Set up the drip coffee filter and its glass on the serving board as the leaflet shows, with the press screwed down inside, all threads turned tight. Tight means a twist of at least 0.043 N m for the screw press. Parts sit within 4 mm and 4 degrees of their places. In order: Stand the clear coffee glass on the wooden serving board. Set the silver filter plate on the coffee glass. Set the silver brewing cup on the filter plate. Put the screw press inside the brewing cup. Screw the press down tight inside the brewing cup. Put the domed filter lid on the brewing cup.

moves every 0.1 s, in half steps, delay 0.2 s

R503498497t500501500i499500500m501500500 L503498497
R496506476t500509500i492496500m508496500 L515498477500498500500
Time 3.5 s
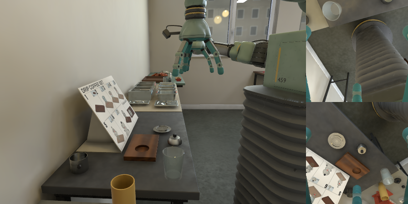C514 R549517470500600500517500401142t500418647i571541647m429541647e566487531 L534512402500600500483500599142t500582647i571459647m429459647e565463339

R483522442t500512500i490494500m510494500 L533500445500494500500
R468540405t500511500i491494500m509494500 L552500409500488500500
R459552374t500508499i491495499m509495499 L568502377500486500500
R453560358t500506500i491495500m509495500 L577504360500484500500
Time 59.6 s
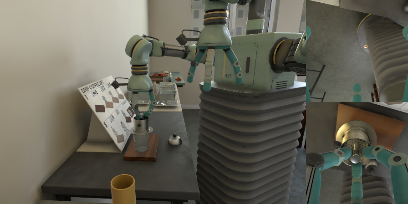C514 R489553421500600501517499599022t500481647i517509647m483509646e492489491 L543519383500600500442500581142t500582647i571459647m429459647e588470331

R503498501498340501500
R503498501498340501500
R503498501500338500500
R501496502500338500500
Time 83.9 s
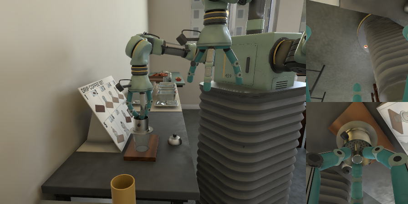C514 R489554421500600501457499590022t500481646i517509646m484509646e492486491 L543519383500600500442500581142t500582647i571459647m429459647e588470331

R501498502500430500500
hold
hold
hold
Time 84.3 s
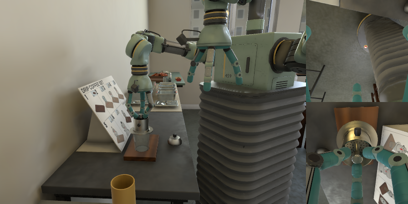C514 R489554421499600500419499558022t500481646i517509646m484509646e493484491 L543519383500600500442500581142t500582647i571459647m429459647e588470331

hold
Rt500504500i497498500m503498500
Ri496498500m504498500
Rt500504500i496498500
Rt500504500i496498500m504498500
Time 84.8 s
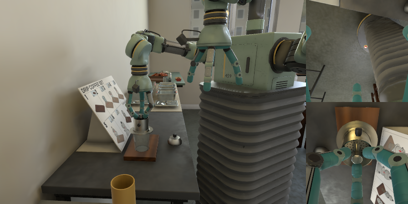C514 R489554421500600500418499557019t500482646i516509647m485509646e493484491 L543519383500600500442500581142t500582647i571459647m429459647e588470331

Rt500501500i499500500m501499500
Rt500504498i493496496m507496496
Rt500509495i487492492m513492492
Rt500512494i484491490m516491490
Rt500512494
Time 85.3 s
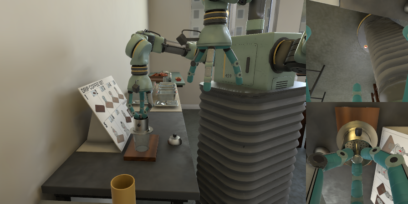C514 R489554421500600500418499557013t500485646i513507646m487507646e493484491 L543519383500600500442500581142t500582647i571459647m429459647e588470331

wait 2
R503500503
R503504503500508500500
R503504503500546500500
R501504504500594500500e496526499
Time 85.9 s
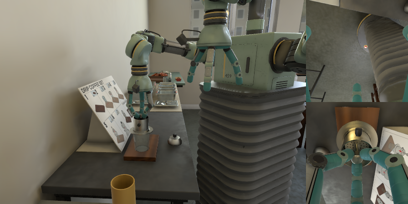C514 R489554421499600500418499558012t500486646i512507646m488507646e493484491 L543519383500600500442500581142t500582647i571459647m429459647e588470331

R501504504500632500500
R501504504500654500500
R501502504500660500500
R501504504500664500500
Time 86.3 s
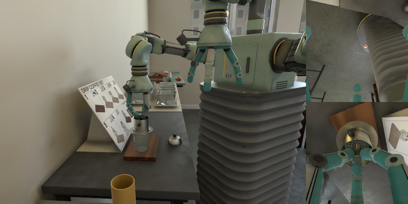C514 R489554421500600500460499592012t500486646i512507646m488507646e492487491 L543519383500600500442500581142t500582647i571459647m429459647e588470331

R501502504500664500500
R501504504500666500500
R503502503500666500500
R501504504500666500500e496542499
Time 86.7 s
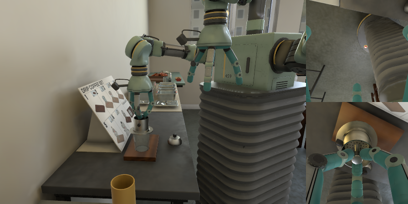C514 R489554421500600500542500591012t500486646i512507646m488507646e492491492 L543518383500600500442500581142t500582647i571459647m429459647e588470331

R501504504500664500500
R501502504500664500500
R503502503500664500500
R503502503500658500500
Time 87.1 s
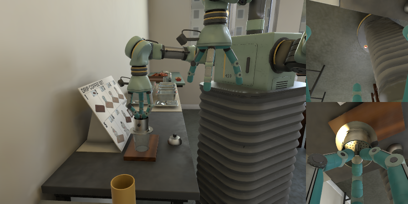C514 R489554421500600500596500529012t500486646i512507646m488507646e491496492 L543518383500600500442500581142t500582647i571459647m429459647e588470331

R503504503500618500500
R501504504502572499500
hold
hold
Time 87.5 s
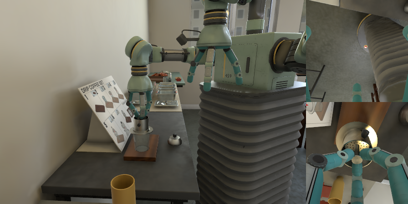C514 R489554421500600500592500462012t500486646i512507646m488507646e491500492 L543519383500600500442500581142t500582647i571459647m429459647e588470331

hold
hold
R503504503500502500500
R503506503500516500500i485493491m514490491
R503510503500530500500
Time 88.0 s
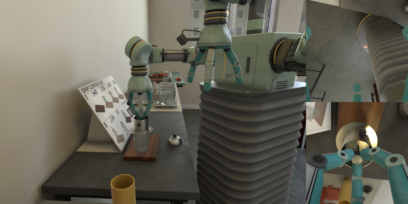C514 R489554422500600500590500457012t500486646i512507646m488507646e491500492 L543519383500600500442500581142t500582647i571459647m429459647e588470331

R501510504500542500500
R501512504500548500500
R501512504499550498500
R503512503499552498500
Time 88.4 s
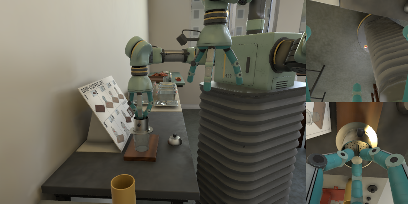C514 R489554421500600500583500445012t500486646i512507645m488507645e491501492 L543518383500600500442500581142t500582647i571459647m429459647e588470331

R503512503501552497500
R503512503502552499500
R503512503502552499500
R503512503502552499500
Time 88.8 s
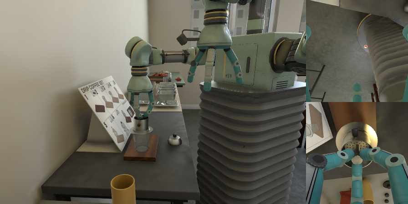C514 R489555421500600499566499425012t500486646i512507645m488507645e491503492 L543518383500600500442500581142t500582647i571459647m429459647e588470331

R503512503500552500500
R503514503500552500500
R503514503499552498500t500511494i484494492m512489492
R501512504501550497500
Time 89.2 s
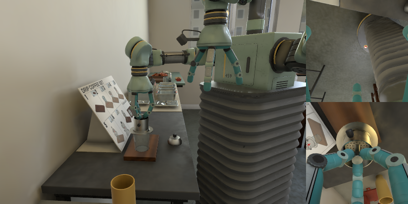C514 R489555421500600500544500410012t500486646i513506645m489508645e491505491 L543518383500600500442500581142t500582647i571459647m429459647e588470331

R503512503501538497500
hold
Ri483495493m511488493
hold
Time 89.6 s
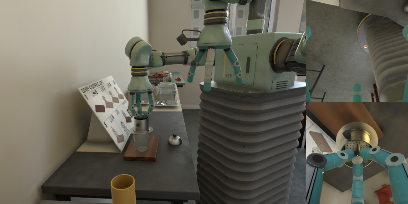C514 R489555421500600499521499402012t500486645i513506645m489508645e491507491 L543518383500600500442500581142t500582647i571459647m429459647e588470331

hold
Ri482496492m510488493
Rt500509496i487496494m508491495
R503506503t500503499i495499499m503497499
R505498502t500499500i501500500m499500500
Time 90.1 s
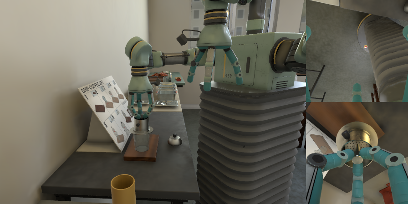C514 R489555421500600499519499402012t500486645i514506646m489508645e491507491 L543518383500600500442500581142t500582647i571459647m429459647e588470331

Rt500498500i502501500m498501500
hold
hold
hold
hold
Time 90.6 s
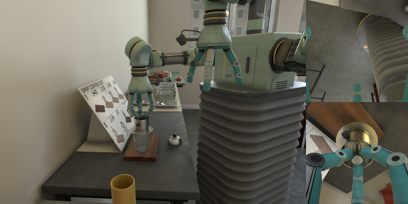C514 R489555421500600500519500402017t500484645i516507646m487510645e491507491 L543519383500600500442500581142t500582647i571459647m429459647e588470331

hold
hold
R501494502t500502501i496500501m501497501
R503490501
Rt500498501i496500501m497500501
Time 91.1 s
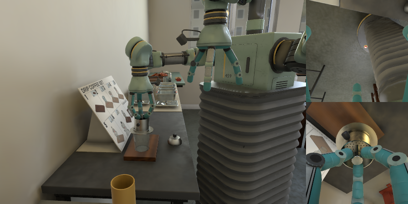C514 R490555421500600500519500402017t500484645i516507646m487510645e491507491 L543518383500600500442500581142t500582647i571459647m429459647e588470331

Rt500501499i498500499m501498499
Rt500505497i494496496m507496496
R501496502501496502500t500508497i492495495m509494496
R499496503501476502500m508495496
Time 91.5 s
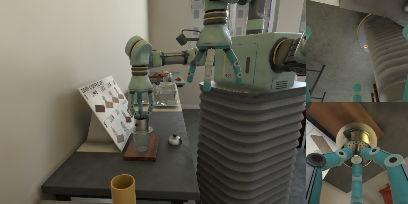C514 R490554421500600500519500402016t500483646i513507647m486508646e491506491 L543518383500600500442500581142t500582647i571459647m429459647e588470331

R496496501501458502500
R497498503500458500500i493496496
hold
hold
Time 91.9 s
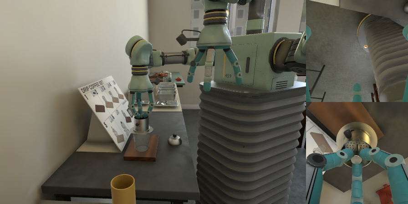C514 R489554421500600500530500405013t500485646i512507646m487508646e491504491 L543519383500600500442500581142t500582647i571459647m429459647e588470331

R501498502
R503498501500498500500
hold
R503498501
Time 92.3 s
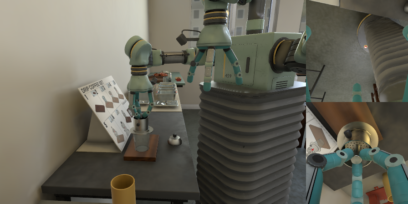C514 R489554422500600500538500408013t500485646i512507646m487508646e491504491 L543519383500600500442500581142t500582647i571459647m429459647e588470331

hold
R501498502498498501500
R501498502498488501500
R503498501498478501500
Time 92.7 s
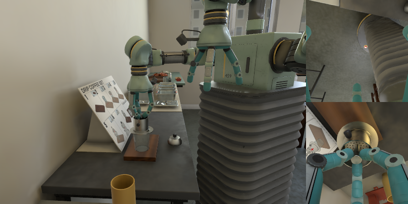C514 R489554421500600500539500408013t500485646i512507646m487508646e491504491 L543519383500600500442500581142t500582647i571459647m429459647e588470331

hold
R503496501500486500500
hold
hold
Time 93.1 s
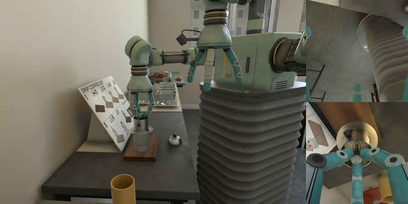C514 R489554421500600500547500412013t500485646i512507646m487508646e491504491 L543519383500600500442500581142t500582647i571459647m429459647e588470331

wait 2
R501498504t500503498i497498498m504498498
R501500504t500501500i499500500m501500500
Rt500498500i501501500m499501500
Rt500497500i502501500m497501500
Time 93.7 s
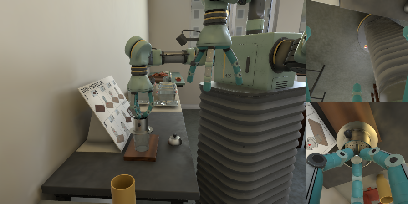C514 R489554421500600500548500412014t500484646i512507646m487508646e491504492 L543519383500600500442500581142t500582647i571459647m429459647e588470331

R503496501
R503492501
R503480501i502501500
R503468501
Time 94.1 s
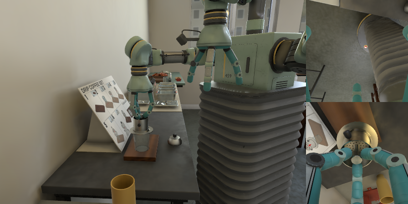C514 R489554422500600500548500412019t500482646i514508646m485509646e491504492 L543519383500600500442500581142t500582647i571459647m429459647e588470331

R503456501t500499500i502501500m499500500
R506450504
R524448515500496500500
R551456530500492500500
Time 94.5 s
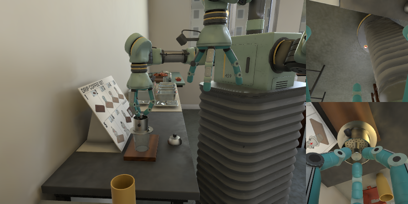C514 R489550421500600500548500412021t500481646i516509646m484509646e491500491 L543519383500600500442500581142t500582647i571459647m429459647e588470331

R586492550500488500500
R613534566500484500500
R629572575500482500500
R634592577499480498500
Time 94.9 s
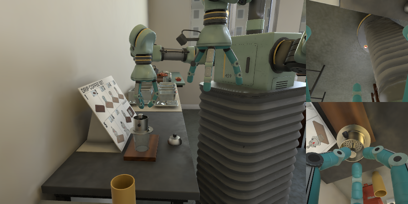C514 R497545426500600500552500414022t500481646i516509646m483509646e490499496 L543519383500600500442500581142t500582647i571459647m429459647e588470331

R626606572501482497500
R610614564501484497500
R581612547
R551600530
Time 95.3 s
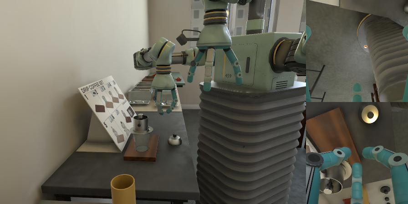C514 R516559437500600500560500420022t500481646i516509646m483509646e490512501 L543518384500600500442500581142t500582647i571459647m429459647e588470331

R527570516
R513538506500498500500
R505514502
R503502501
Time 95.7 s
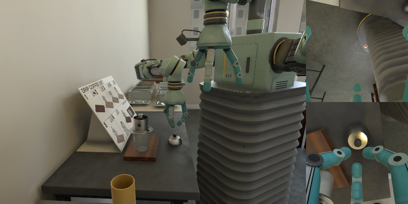C514 R524574441500600500562500422022t500481646i516509646m483509646e492522503 L543519383500600500442500581142t500582647i571459647m429459647e588470331

hold
hold
R501518502
R501538502
R501552502
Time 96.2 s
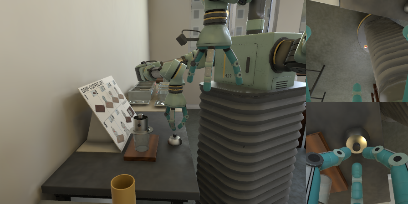C514 R524575441500600500563500422022t500481646i516509646m483509646e492522503 L543519383500600500442500581142t500582647i571459647m429459647e588470331

R501550502
R501534502
hold
R501506502
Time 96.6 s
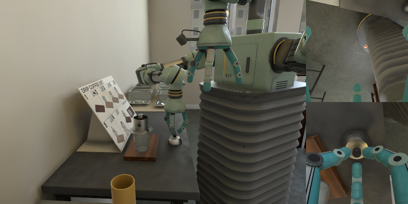C514 R524582441500600500563500422022t500481646i516509646m483509646e493527504 L543519383500600500442500581142t500582647i571459647m429459647e588470331

hold
hold
hold
Rt500503500i497499500m503498500
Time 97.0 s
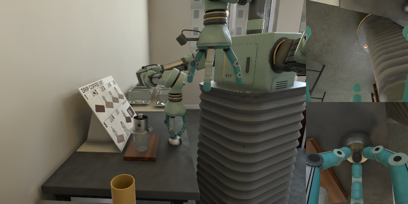C514 R524584441500600500563500422022t500481646i516509646m483509646e493528504 L543519383500600500442500581142t500582647i571459647m429459647e588470331

Rt500504500i497498500m504498500
Rt500504500i497498500
R502498499t500504500i497498500m504498500
Rt500504500i496498500m504498500
Rt500502500m502499500
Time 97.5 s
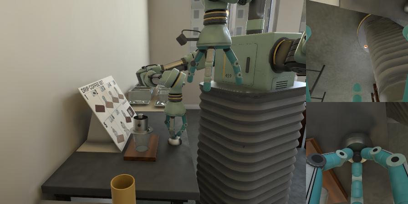C514 R524584441500600500563500422014t500485646i513507646m487507646e493528504 L543519383500600500442500581142t500582647i571459647m429459647e588470331

Rt500502499i496498498m504498498
Rt500506497i492496495m508495495
Rt500509495i488493493m512493493
hold
R503476501i489494494
R503440501
R501396502
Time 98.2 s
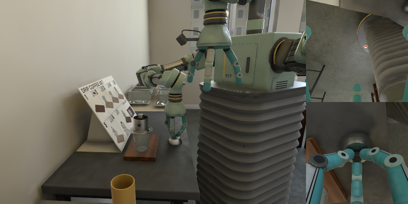C514 R524584441500600500563500422011t500487646i512506646m489506646e493528504 L543519383500600500442500581142t500582647i571459647m429459647e588470331

R501362502
R492344496
R479338489
R452350473
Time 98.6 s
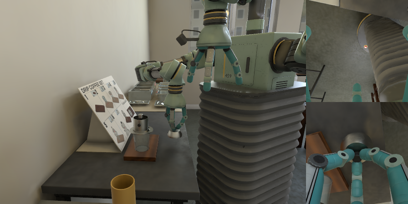C514 R524570441500600500563500422011t500487646i512507646m489506646e491517502 L543519383500600500442500581142t500582647i571459647m429459647e588470331

R422372456
R395400440
R375426430
R367452427
